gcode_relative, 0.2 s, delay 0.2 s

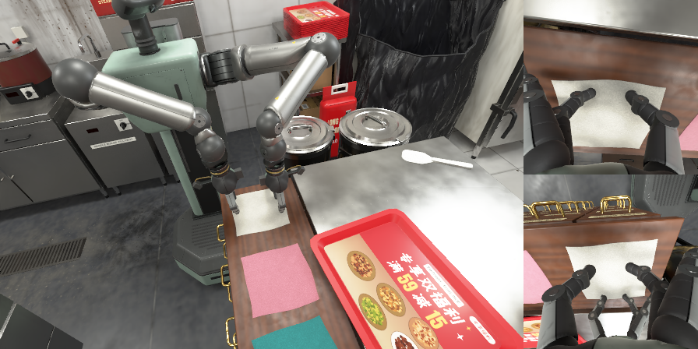R 437 172 49, 1 11 -99, -100 -2 -1, 44, tips 0 -32 145, 23 101 130, 0 30 147, -23 101 130. L 435 318 3, 0 0 -100, 100 3 0, 44, tips 0 31 145, 23 -101 131, 0 -30 146, -23 -101 131. Camera 1073 215 729, -74 7 -67, 19 98 -11

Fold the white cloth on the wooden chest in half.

T1 G91 G1 X-0.4 Y0.0 Z-18.2 A-0.1 B0.1 C0.2 S44.2
T2 G91 G1 X-0.4 Y0.4 Z-0.4 A0.0 B0.0 C0.0 S45.6
